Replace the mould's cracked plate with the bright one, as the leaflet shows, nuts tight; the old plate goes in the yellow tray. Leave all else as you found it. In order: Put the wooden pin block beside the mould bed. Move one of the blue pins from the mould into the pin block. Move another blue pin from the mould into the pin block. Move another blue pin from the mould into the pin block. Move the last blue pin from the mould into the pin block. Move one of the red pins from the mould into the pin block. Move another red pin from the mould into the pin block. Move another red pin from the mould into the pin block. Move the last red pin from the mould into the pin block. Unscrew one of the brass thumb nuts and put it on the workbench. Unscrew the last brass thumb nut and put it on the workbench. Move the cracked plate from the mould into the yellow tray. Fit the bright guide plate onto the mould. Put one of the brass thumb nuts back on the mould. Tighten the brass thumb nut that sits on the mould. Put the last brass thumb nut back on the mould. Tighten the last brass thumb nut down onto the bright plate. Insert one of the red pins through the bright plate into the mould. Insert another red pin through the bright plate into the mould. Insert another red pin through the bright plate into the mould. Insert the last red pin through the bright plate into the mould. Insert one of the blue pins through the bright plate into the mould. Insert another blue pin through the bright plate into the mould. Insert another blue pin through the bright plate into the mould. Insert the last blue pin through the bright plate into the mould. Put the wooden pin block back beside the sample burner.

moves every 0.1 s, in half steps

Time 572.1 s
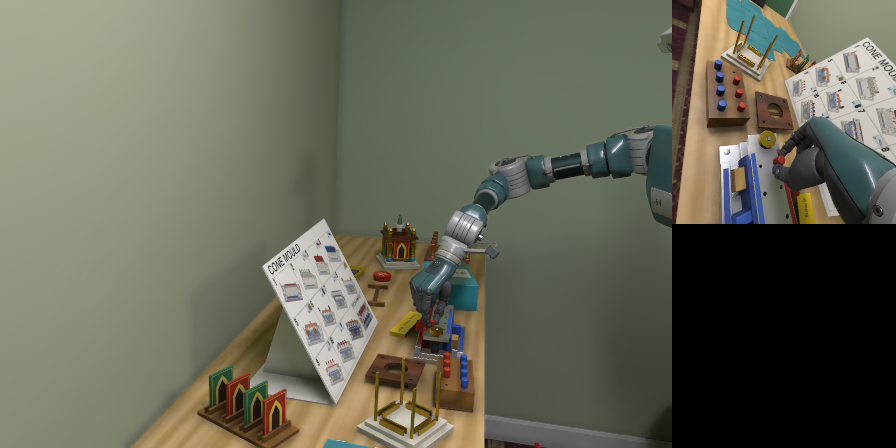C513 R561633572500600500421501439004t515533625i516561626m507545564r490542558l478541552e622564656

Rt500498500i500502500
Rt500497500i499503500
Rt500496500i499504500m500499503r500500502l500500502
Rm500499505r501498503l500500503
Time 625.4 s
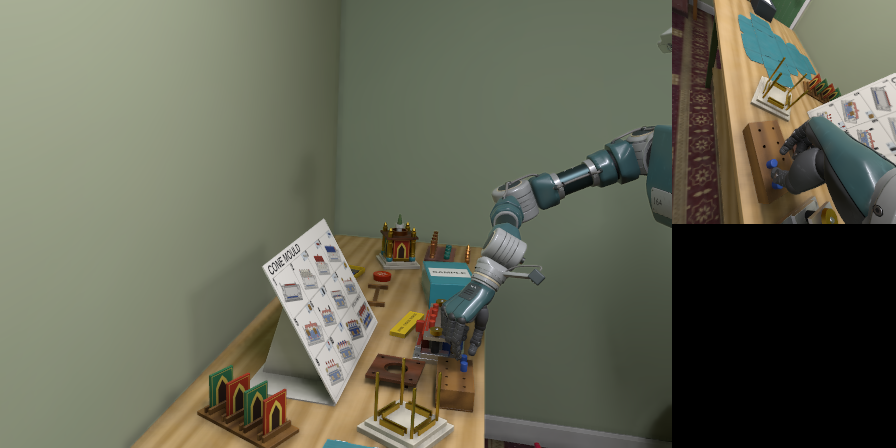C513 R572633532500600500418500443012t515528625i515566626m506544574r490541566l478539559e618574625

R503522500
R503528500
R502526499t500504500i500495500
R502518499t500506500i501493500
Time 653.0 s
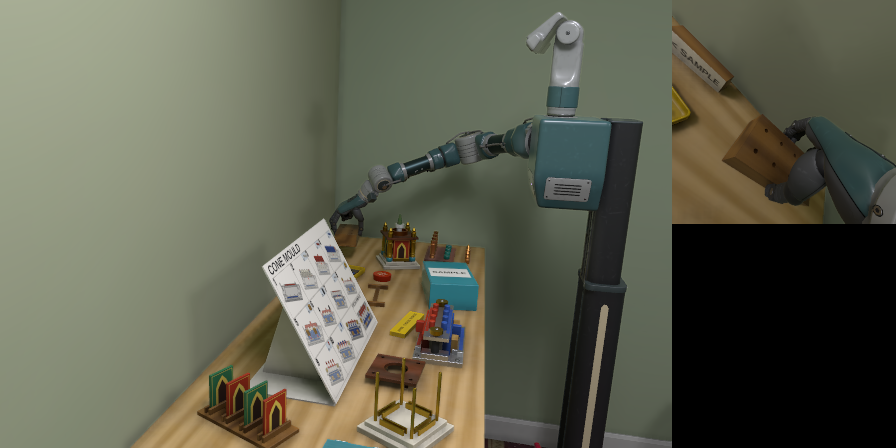C513 R516631762503598521401500513066t515506624i524587625m506587625r490543556l478542551e618555756

hold
hold
hold
R502508496
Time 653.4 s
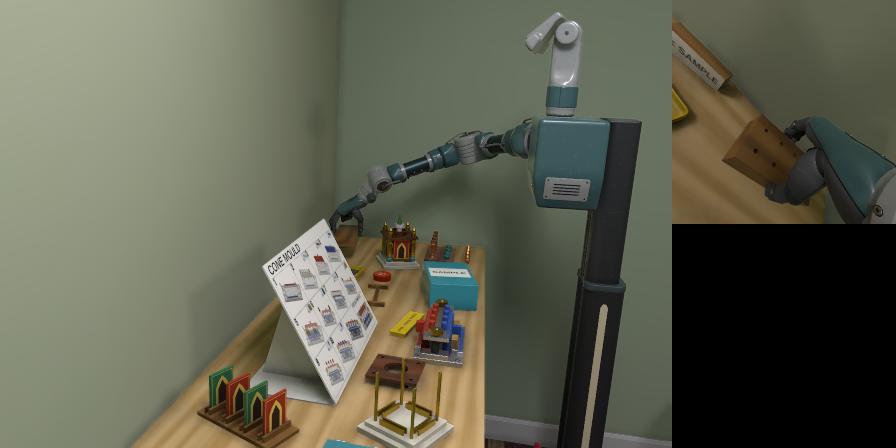C513 R516632762503598521401500513066t515506624i524587625m506587625r490543556l478542551e617555756

R500522497
R502534499
R499536498
R499532498
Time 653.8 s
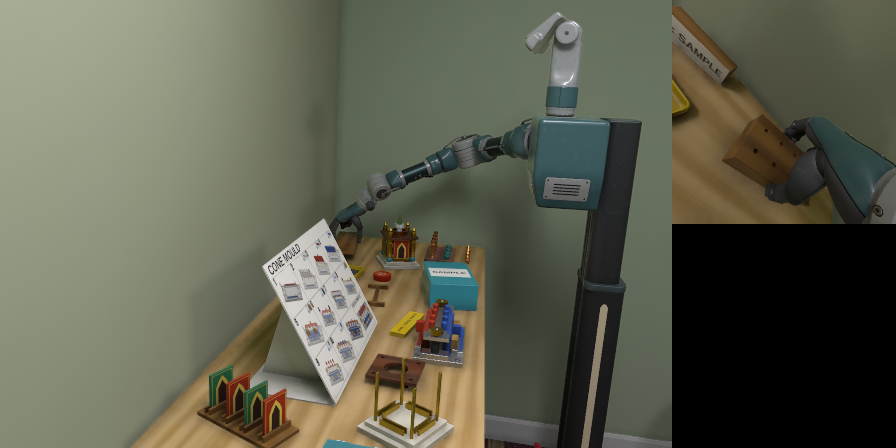C513 R516639763503598520401500513066t515506624i524587625m506587625r490543556l478542551e616558755

R500524497
R502514496
R502506496
hold
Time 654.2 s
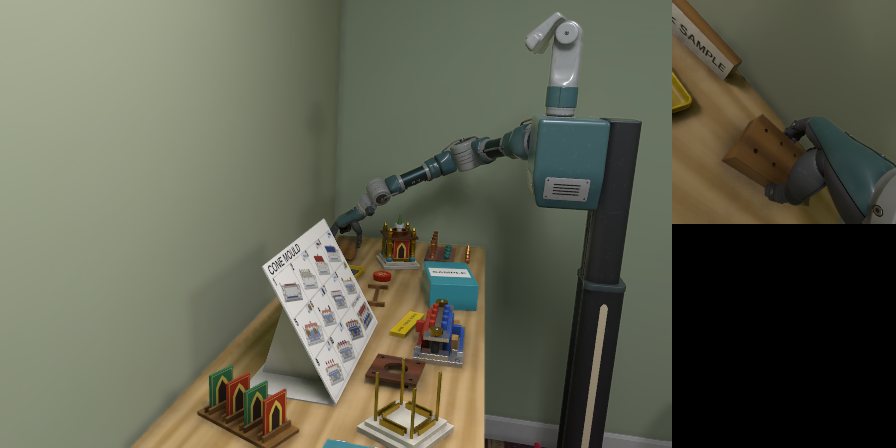C513 R515643763503598521401500513066t515506624i524587625m506587625r490543556l478542551e614560753

R503498498
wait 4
R503498498
R503502498
R500508497
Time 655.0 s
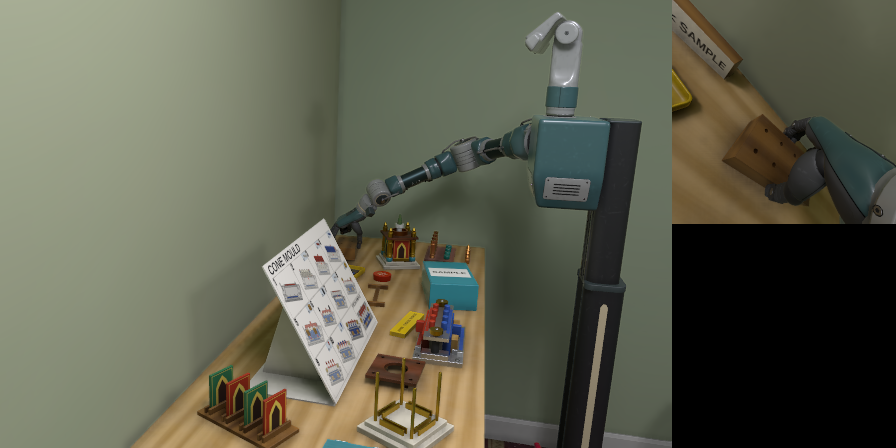C513 R516644763503598520401500513066t515506624i524587625m506587625r490543556l478542551e614561753

R502510496
R502508496
R503506498
R500508497
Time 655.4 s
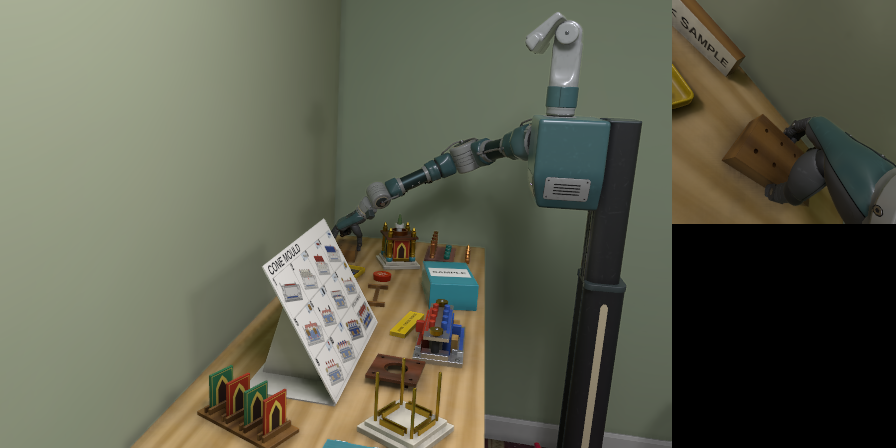C513 R516646763502598520401500513066t515506624i524587625m506587625r490543556l478542551e614562753

R502496496
hold
hold
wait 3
R500498497t501524498i499487499m500490499
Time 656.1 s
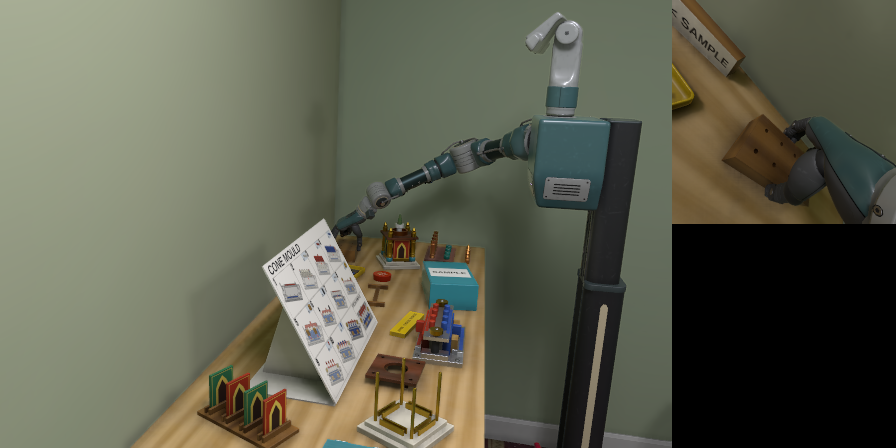C513 R516646763503598520401500513066t515506624i524587625m506587625r490543556l478542551e614562753

Rt500510500i499495500m500496500
R502498496t500499500i500501500m500501500
hold
Rt500499500i500502500m500502500
Rt500499500i500502500m500502500
Rt500496500i500504500m500504500
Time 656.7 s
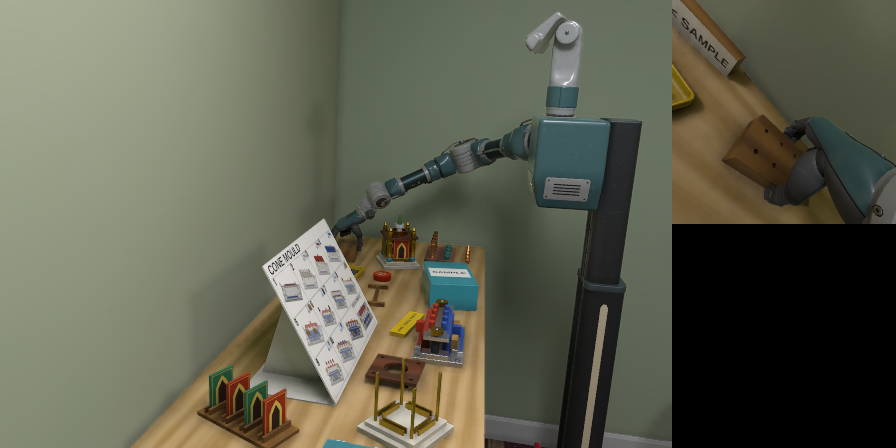C513 R516646763503598520401500513073t515502624i524590625m507590625r490543556l478542551e614562753

Rt500493500i500507500m500507500r500500503l500499501
Rt500495500r500499504l501498505
Rr500498507l501497505
Rl501498505
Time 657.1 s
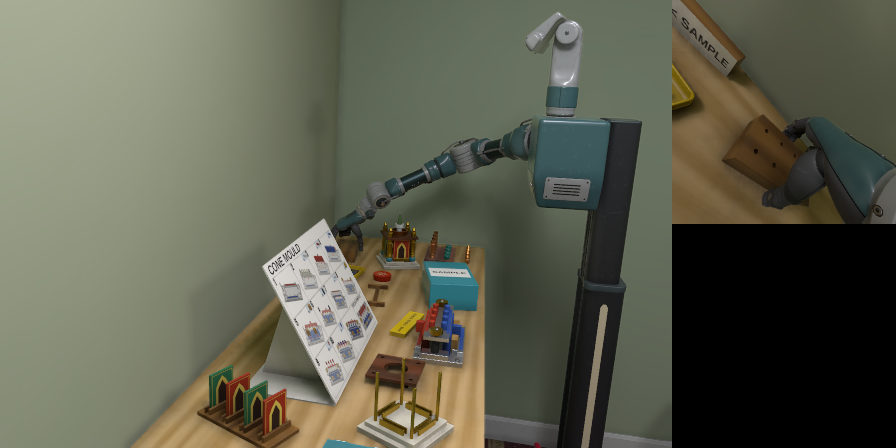C513 R516646763503598520401500513085t515496624i524596625m507596625r490541562l479539556e614562753

Rt500501500r499500503l500499504
Rr500500502l500500503
hold
hold
R503480498r500499501
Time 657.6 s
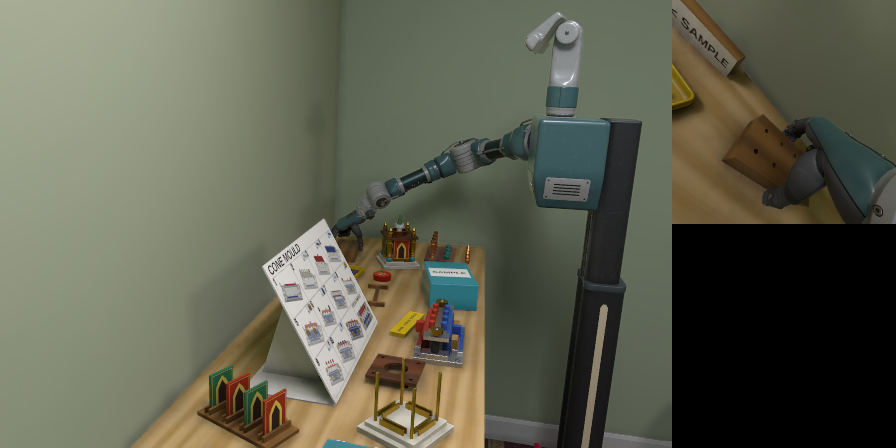C513 R516646763503598520401500513084t515497624i524596625m507596625r490541565l478539559e614562753

R503458498
R502428499r500499501
R502408496
R502390493500502500500
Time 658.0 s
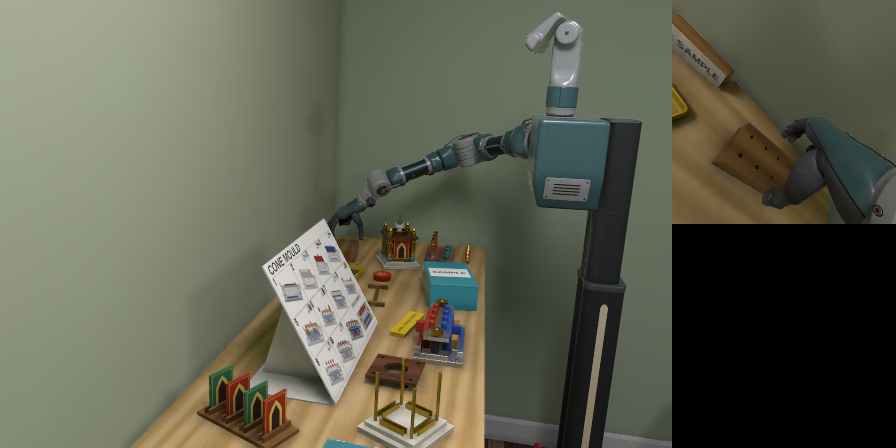C513 R516633763503598521401500513084t515497624i524596625m507596625r490540566l479539559e617556756

R502388486497506500500
R506410468491516502500
R508440448485526504500
R510470437484532505500
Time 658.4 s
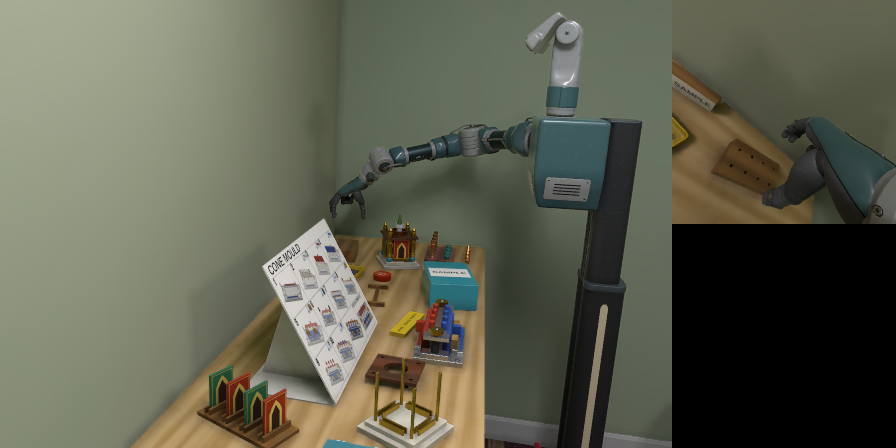C513 R517614757503599515403499523084t515497624i524596625m507596625r490540566l479539559e620549758

R510488437485530504500
R509500443491520502500
R508500454496508501500
R507500472
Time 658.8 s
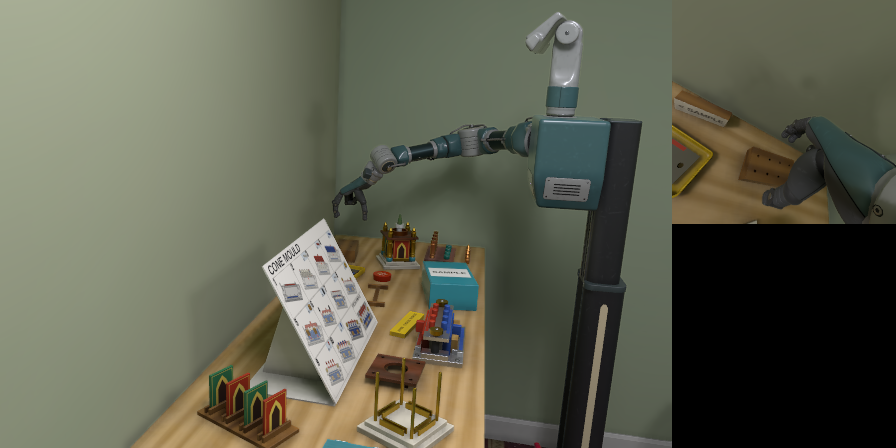C513 R518613745502600507407500538084t515497624i524596625m507596625r490540566l479539559e619550758

hold
hold
hold
R500498497
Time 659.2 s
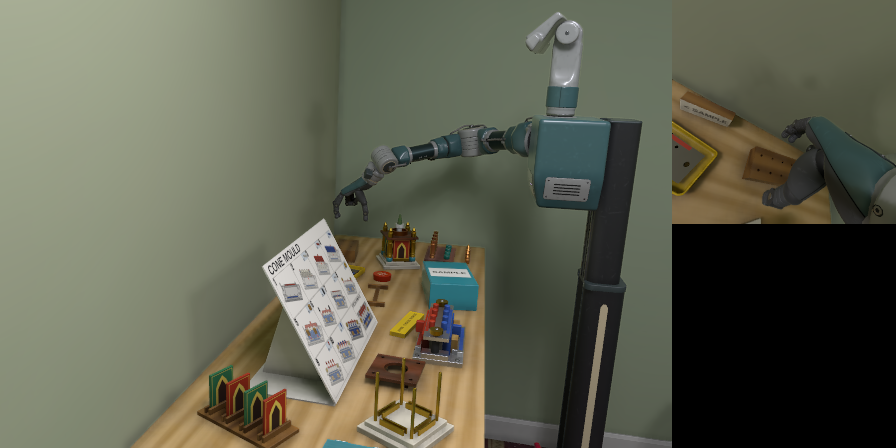C513 R519613744503600507407500538084t515497624i524596625m507596625r490540566l479539559e619550758

hold
hold
hold
hold
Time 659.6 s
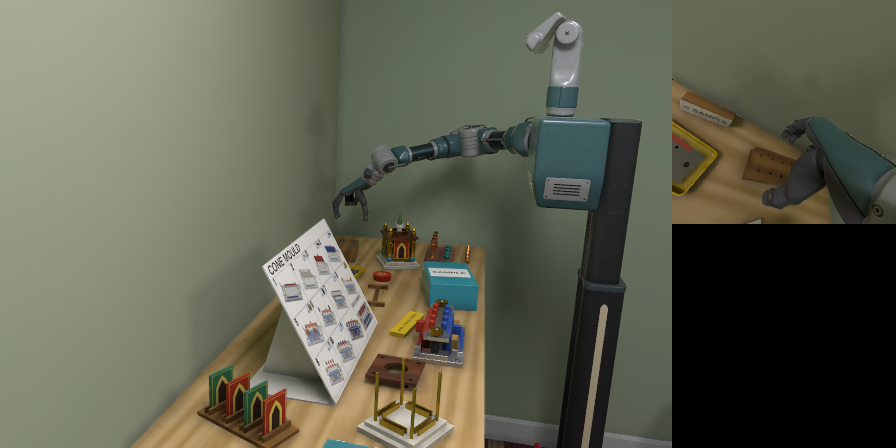C513 R518613744503600507407500538084t515497624i524596625m507596625r490540566l479539559e619550758

hold
hold
hold
hold
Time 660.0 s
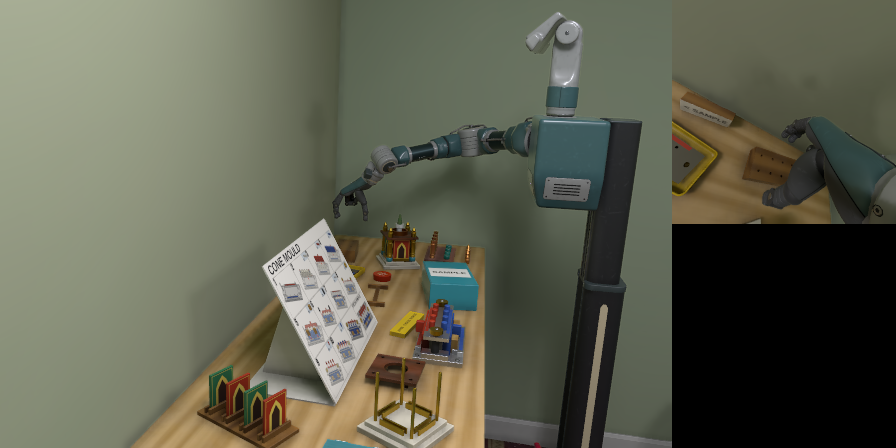C513 R518613744503600507407500538084t515497624i524596625m507596625r490540566l479539559e619550758

done
